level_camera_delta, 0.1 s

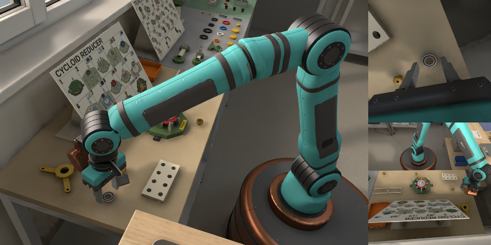R -146 703 507, 0 100 0, -56 0 -83, 50. Camera 1465, 6 64 76, 100 -10 0

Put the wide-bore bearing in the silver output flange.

R501511500
